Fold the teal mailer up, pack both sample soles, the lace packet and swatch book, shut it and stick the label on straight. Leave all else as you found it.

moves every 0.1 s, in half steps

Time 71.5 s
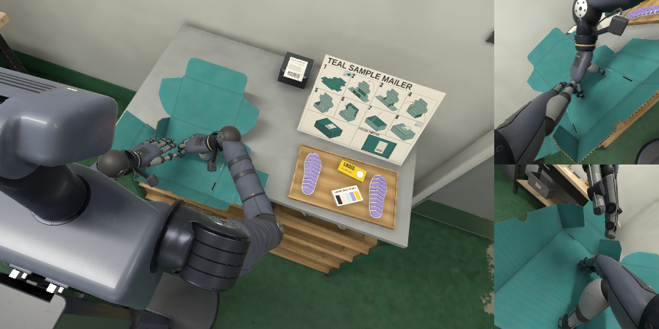C562 R483756384498600502404497529096t515490622i521606624m504607626r487607622l472604602e536706307 L453734363500600500453500412029t555396574i527357597m505347602r482358601l461380588e385715292

hold
hold
hold
hold
Li500500501r500497497
Lt512509506i499505507m499503503
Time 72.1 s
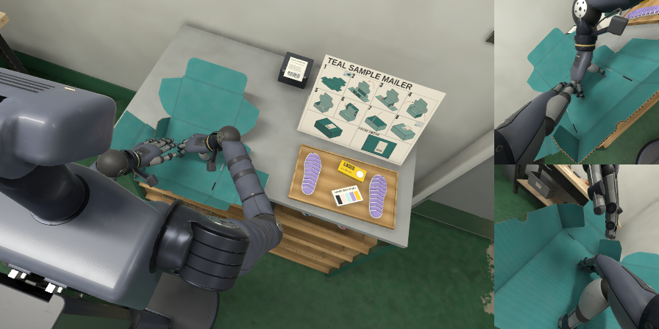C562 R483756384498600502404498529096t515490622i521606624m504607625r487607622l472604602e536706307 L453734363500600500453501412029t555396574i527357597m505347602r482358601l461380588e385715292

Lt523535522i497517517m499514512r501504503l501500500
Lt512565539i495527521m499528518r503514512l503504504
Lt475585543i496526517m500536517r504528518l507507507
Lt446580528m500526510r504528514l509513510
Lt453552510i499511506m500517505r502520507l507509507
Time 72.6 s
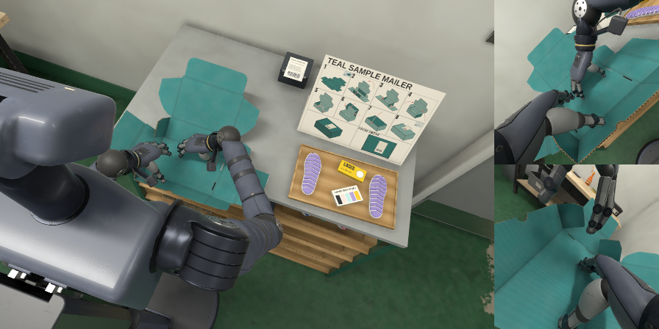C562 R483756384498600502404498529096t515490622i521606624m504607625r487607622l472604602e536706307 L453734363500600500452501412075t559473621i522386620m504381623r486379618l466387596e385715292

Lt468525499m500509502l504506504
Lt488511497
Lt493504499r500501500
Lt497502499l500498499
hold
